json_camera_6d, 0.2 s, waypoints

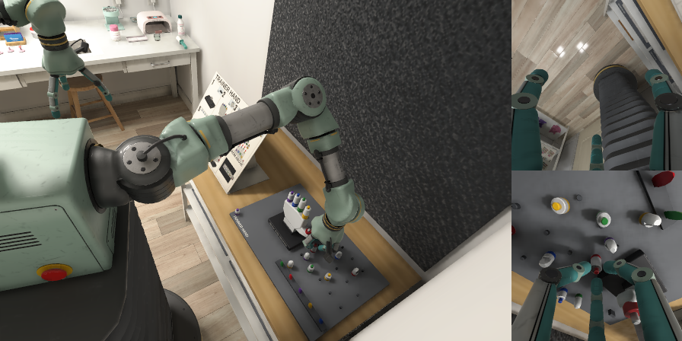R 192 230 875, -12 60 79, -77 -56 31, 22, tips 0 -18 147, 17 10 147, -16 9 147. L -517 -209 803, -11 69 71, 96 -12 26, 142, tips 0 82 147, 71 -41 147, -71 -41 147. Base. Camera 820, 11 -69 -71
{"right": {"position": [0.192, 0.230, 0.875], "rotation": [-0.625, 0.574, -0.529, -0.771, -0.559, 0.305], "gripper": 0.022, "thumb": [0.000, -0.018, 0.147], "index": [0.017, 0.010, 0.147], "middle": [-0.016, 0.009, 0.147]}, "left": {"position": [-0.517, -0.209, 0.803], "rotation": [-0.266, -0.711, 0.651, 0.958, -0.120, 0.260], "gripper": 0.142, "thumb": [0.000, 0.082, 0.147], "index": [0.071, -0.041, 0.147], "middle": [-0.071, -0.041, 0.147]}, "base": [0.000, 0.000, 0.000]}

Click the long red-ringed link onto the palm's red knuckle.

{"right": {"position": [0.191, 0.241, 0.886], "rotation": [-0.625, 0.574, -0.529, -0.771, -0.558, 0.306], "gripper": 0.014, "thumb": [0.000, -0.014, 0.147], "index": [0.013, 0.008, 0.147], "middle": [-0.012, 0.007, 0.147]}, "left": {"position": [-0.517, -0.209, 0.803], "rotation": [-0.265, -0.712, 0.650, 0.958, -0.121, 0.258], "gripper": 0.142, "thumb": [0.000, 0.082, 0.147], "index": [0.071, -0.041, 0.147], "middle": [-0.071, -0.041, 0.147]}, "base": [0.000, 0.000, 0.000]}
